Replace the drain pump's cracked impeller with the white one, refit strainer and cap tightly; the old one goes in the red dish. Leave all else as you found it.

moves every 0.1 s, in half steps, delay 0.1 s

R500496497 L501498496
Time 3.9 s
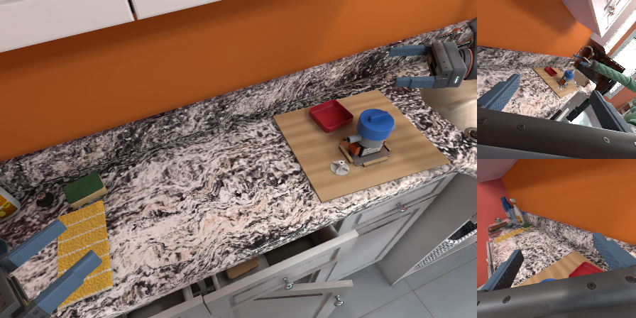C551 R584607400403512521521499598110e704583282 L438595292561507579576466445110e388702194

R499498494498504496500
R497504490494512491500
R498508486492518484500
R499510482488524479500
R499512482486526478500
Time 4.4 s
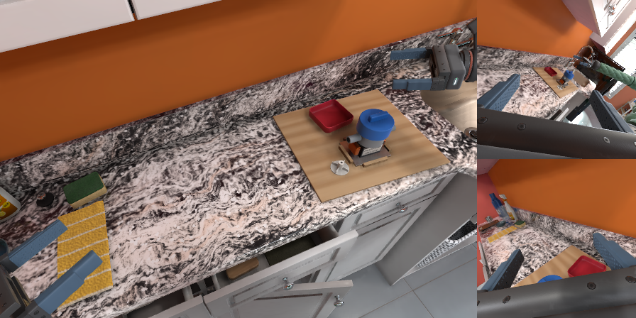C551 R583609399407521529530502595110e702576278 L439595292560507579576466445110e388702193

R496512482485528477500
R499514484485528477500e436406469
R499512484486528475500e428404470
R500512483486524478500e444432479
R499510484487522481500e473466490
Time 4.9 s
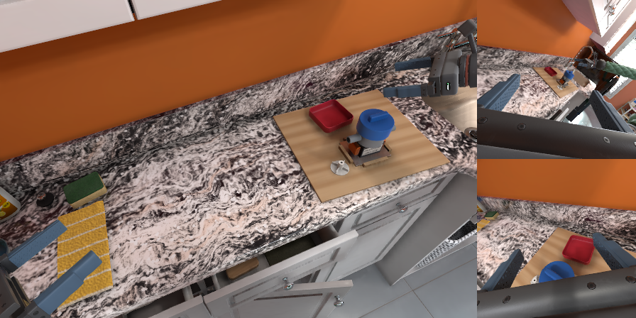C551 R583613395423544546553505585110e687552266 L438595292560507579576466445110e388702194

R499510487490520483500e496496499
R501508488492520484500e499500504
R498508486491518486500e497498508
R496506485490518483500e496498512
R496508485489522482500e493496517 L498498496
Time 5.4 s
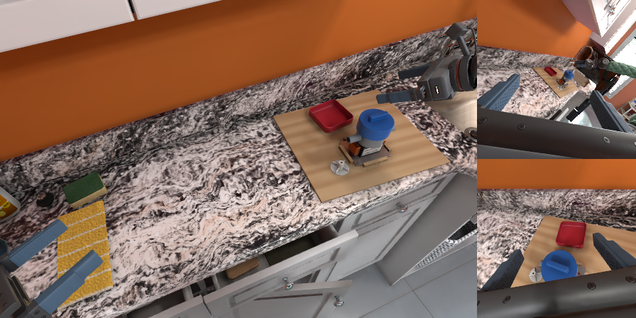C551 R582616392441561554569503572110e685548263 L439595292560507579576466445110e388702194

R499510484488524479500e487490521
R501512486486526478500e478482524
R501512486486528478500e470476528
R499514484486528478500e465472531
R499512482486528478500e462470535
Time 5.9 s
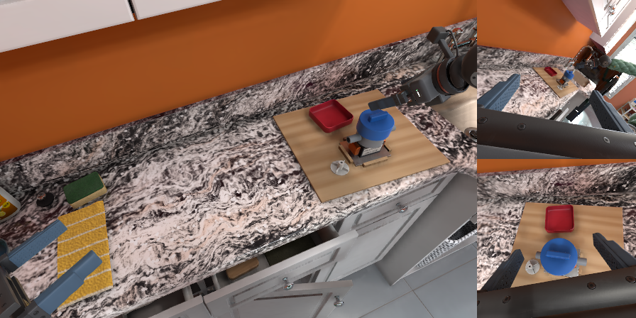C551 R582620389465575556582496557110e682546265 L439595292560507579576466445110e388702194

R499512482486528478500e456468540
R499512482486528475500e451466544
R499510484486524478500e460476548
R498508486490520483500e475492551
R499504492494512491500e488500541
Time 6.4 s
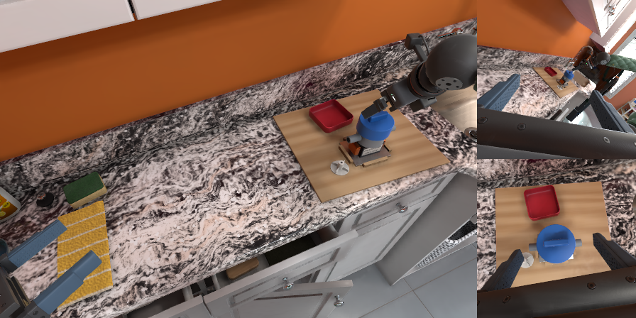C551 R581624385494585552592484537110e673539272 L438595292560507579576466445110e388702194

R502500494
hold
hold
hold
hold
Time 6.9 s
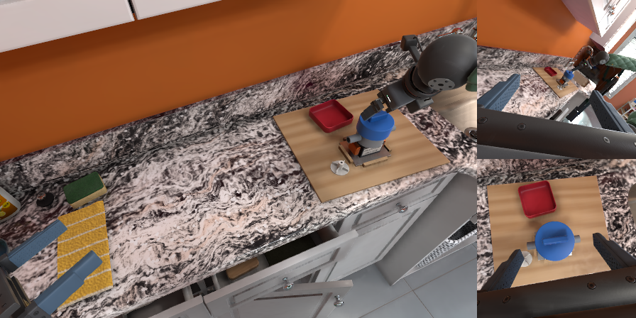C551 R581624385498586550592482534110e672539275 L439595292560507579576466445110e388702194

hold
R501494496
hold
hold
hold
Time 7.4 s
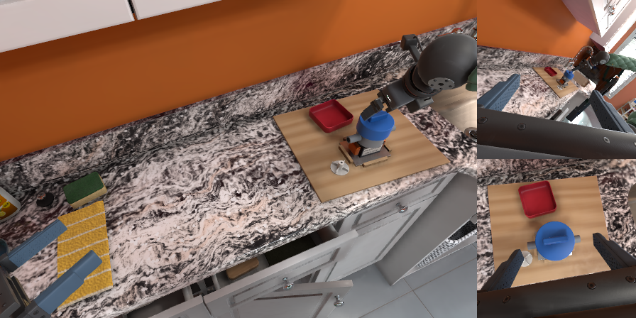C551 R581624385498586550592482534110e672539275 L439595292560507579576466445110e388702194

R498504499490504500500e508520540
R499510502482508501500e522542568
R501520506474510501500e525556588
R501522508469512502500e520558591
R498524506466512502500e515564595
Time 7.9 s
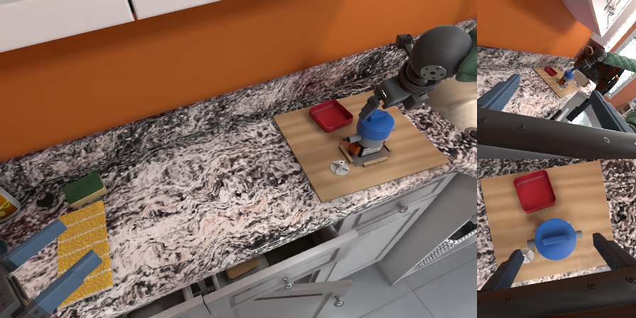C551 R581627386500593538594488531110e677546285 L439595293560507579576466445110e388702194

R498522503466512502500e510562591
R499522502467514501500e497544579
R499522502467514501500e482526569
R499526502472512502500e479518556
R499532502476508502500e484518550
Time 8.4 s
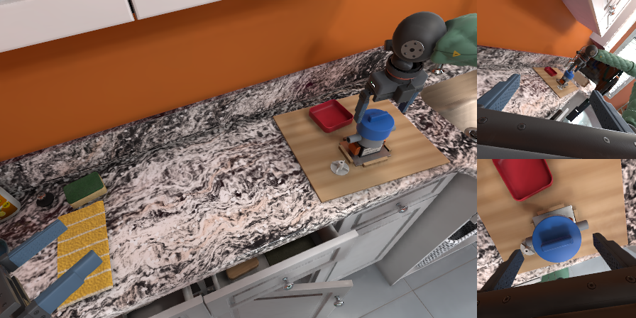C551 R581634388501600508598498522110e679559304 L439595292560507579576466445110e388702194

R501542498
R502548497496508499500
R501530496500540500500
R500508497502576501500
R500496497500596500500
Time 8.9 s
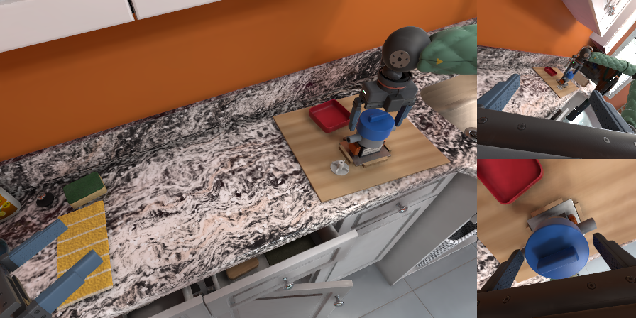C551 R581644388500600500600500491110e674557308 L439595292560507579576466445110e388702194

R501494496500598500500
R500496497501596498500e453450493
R501496498501594498500e470476503
R503498500500596500500e489496512
R501496498502596501500e499508514
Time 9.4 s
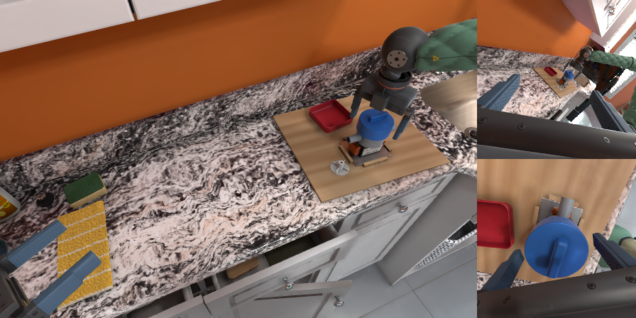C551 R580644388500600500565500424110e666546304 L438595292560507579576466445110e388702194

R500496497502596501500e497506515
R501496496500594500500e491500513
R501496496500596500500e466474502
R500496497500598500500
R498496496500572500500
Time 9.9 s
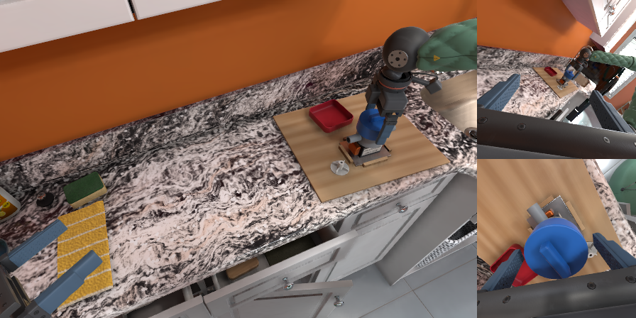C551 R581644388500600500484500401110e665545303 L439595292560507579576466445110e388702194

R498494496500532500500
hold
hold
hold
hold
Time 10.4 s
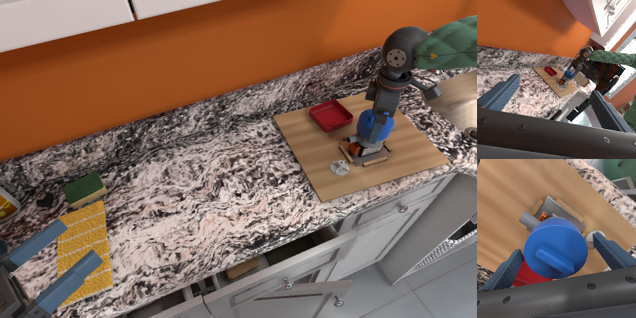C551 R581644388500600500462500408110e658538300 L439595292560507579576466445110e388702194

hold
R499494494
hold
hold
hold
hold
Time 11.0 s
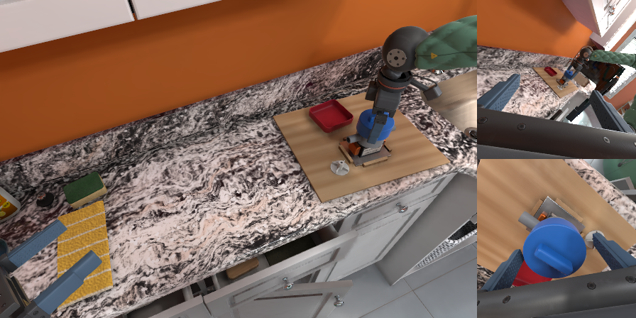C551 R580644388500600500462500408110e658538300 L439595292560507579576466445110e388702194

R501496498e506514519
R500496500500500500464e514522522
Re509518521
R501498498
hold
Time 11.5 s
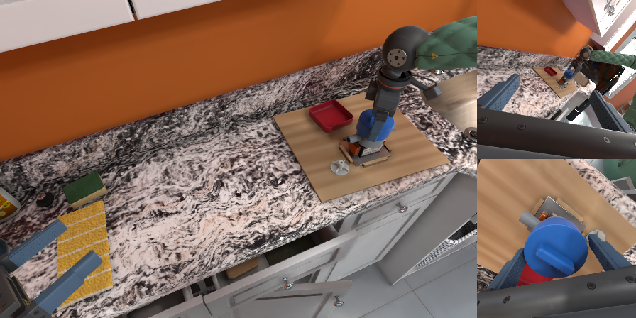C551 R581644388500600500462500408086e661541301 L439595292560507579576466445110e388702194

hold
hold
R501496496500498500500
R501496496500486500500
R501496496500474500500
R501496496500466500500
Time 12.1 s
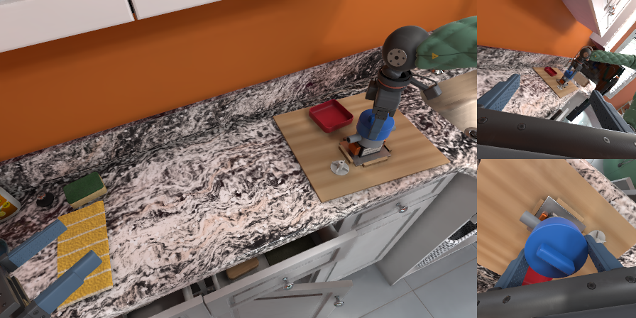C551 R581644388500600500464500407083e661541302 L438595292560507579576466445110e388702194

R500496497500466500500
R500496497500476500500
hold
hold
hold
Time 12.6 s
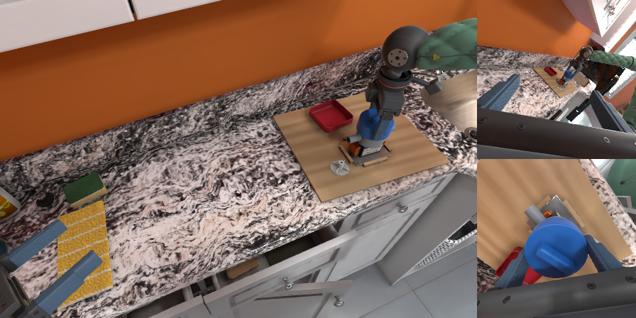C551 R581644388500600500484500401083e665545303 L439595292560507579576466445110e388702194

hold
hold
R501498498
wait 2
R501498498500454500500
R501496498500410500500
R502496497500388500500
R501496498502386501500
